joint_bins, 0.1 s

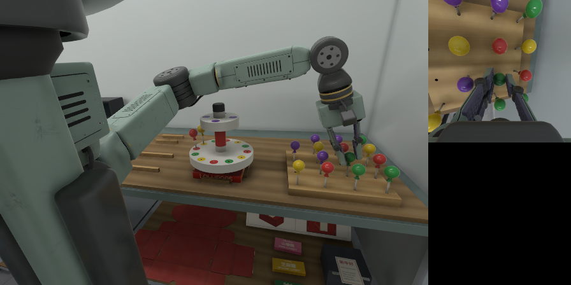R joints 7 105 80 95 80 80 84, 517 -512 94, 3 -34 -94, -15 -93 33, 24. Torso joints 606. Base. Camera 6 -255 335, 92 14 -38, 12 -99 -6

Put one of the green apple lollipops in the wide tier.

127 131 125 126 125 131 129 45 128 128 128 128
